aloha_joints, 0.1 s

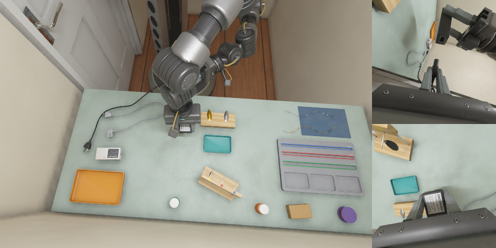R joints 100 -12 109 101 69 -5 -137, 536 -438 104, 19 -4 -98, -65 -75 -10, 45. L joints 37 -14 -54 71 -43 -4 118, 413 -326 118, -9 -99 -14, 2 -15 99, 12. Torso joints 718. Camera 693 -581 753, -25 23 -94, 66 75 1
[0.653, -0.243, -0.937, 1.242, -0.756, -0.065, 2.062, 0.10, 1.740, -0.217, 1.908, 1.769, 1.196, -0.089, -2.390, 0.41, 0.718]

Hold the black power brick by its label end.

[0.684, -0.236, -0.986, 1.227, -0.714, -0.032, 2.093, 0.00, 1.771, -0.272, 1.935, 1.879, 1.207, -0.130, -2.571, 0.32, 0.719]
